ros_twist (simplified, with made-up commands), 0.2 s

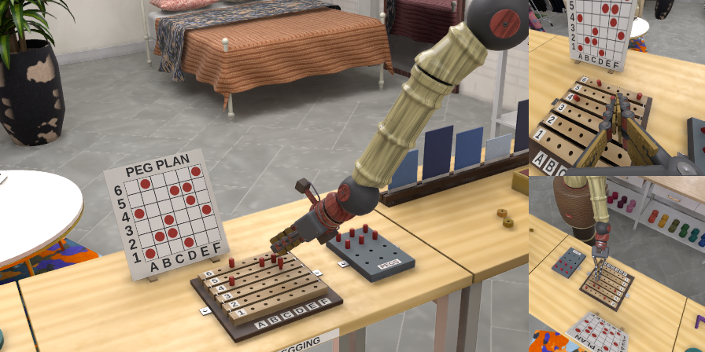R 635 440 92, 72 20 -66, 27 -96 0, 0. Camera -404 1189 851, 75 -52 -41, -59 -81 -5

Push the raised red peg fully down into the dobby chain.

twist: {linear: {x: 0.010, y: 0.005, z: -0.009}, angular: {x: 0.00, y: 0.00, z: 0.00}}
gripper: {position: 0.000}
